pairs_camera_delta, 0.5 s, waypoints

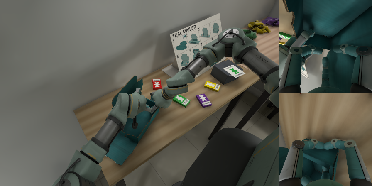R 73 71 825, -32 43 84, 37 88 -30, 6, tips 0 -11 130, 7 0 128, -13 8 131. L 5 46 758, 20 2 98, -85 50 17, 30, tips 0 30 133, 15 -9 133, -19 -11 133. Base. Camera 675, -4 -67 -74

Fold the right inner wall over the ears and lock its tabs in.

R: position x=+0 y=+0 z=+0 grip=-6 thumb thumb_x=+0 thumb_y=+4 thumb_z=-3 index index_x=-5 index_y=+2 index_z=-2 middle middle_x=+14 middle_y=-10 middle_z=-12 | L: position x=+20 y=-29 z=+36 rotation rx=+0.2 ry=-0.2 rz=+0.0 grip=-22 thumb thumb_x=+0 thumb_y=-15 thumb_z=-1 index index_x=-6 index_y=+4 index_z=+0 middle middle_x=+10 middle_y=+6 middle_z=+0 | base forward=+0 left=+0 turn_left=+0.0
